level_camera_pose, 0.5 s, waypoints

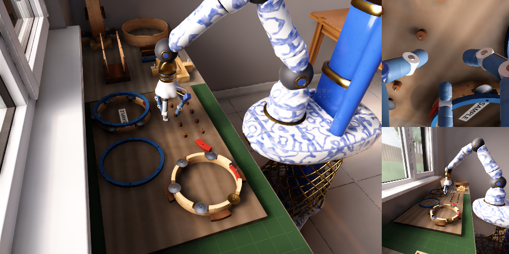R -72 663 822, 0 100 -1, -95 -1 -33, 47, tips 0 -32 147, 27 16 147, -27 15 147. Base. Camera 758, 1 67 75, 100 -1 0
R482666455500600499405499467047t500500500i500500500m500500500 B500500500

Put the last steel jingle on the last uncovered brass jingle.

R478670498500600500405500468047i499500500
